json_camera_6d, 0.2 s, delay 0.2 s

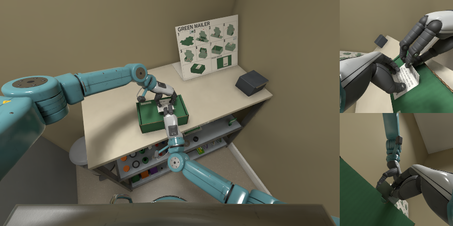R -10 -10 632, -10 -56 82, -9 -81 -57, 4, tips 15 35 125, 21 54 125, 5 55 125. L -19 -44 680, 1 58 81, -96 23 -16, 38, tips 14 -19 124, 21 -71 125, 4 -72 125. Base. Head 0 54. Camera 622, 0 -58 -81
{"right": {"position": [-0.010, -0.010, 0.632], "rotation": [-0.991, 0.131, -0.035, -0.088, -0.815, -0.573], "gripper": 0.004, "thumb": [0.015, 0.035, 0.125], "index": [0.021, 0.054, 0.125], "middle": [0.005, 0.055, 0.125]}, "left": {"position": [-0.019, -0.044, 0.680], "rotation": [0.282, 0.780, -0.558, -0.959, 0.234, -0.158], "gripper": 0.038, "thumb": [0.014, -0.019, 0.124], "index": [0.021, -0.071, 0.125], "middle": [0.004, -0.072, 0.125]}, "base": [0.000, 0.000, 0.000], "head": [-0.001, 0.950]}

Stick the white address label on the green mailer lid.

{"right": {"position": [-0.010, -0.011, 0.632], "rotation": [-0.991, 0.131, -0.035, -0.087, -0.815, -0.573], "gripper": 0.014, "thumb": [0.015, 0.032, 0.123], "index": [0.021, 0.062, 0.125], "middle": [0.005, 0.062, 0.125]}, "left": {"position": [-0.021, -0.034, 0.689], "rotation": [0.281, 0.779, -0.560, -0.960, 0.230, -0.161], "gripper": 0.021, "thumb": [0.016, -0.031, 0.123], "index": [0.021, -0.066, 0.124], "middle": [0.004, -0.069, 0.125]}, "base": [0.000, 0.000, 0.000], "head": [-0.002, 0.950]}
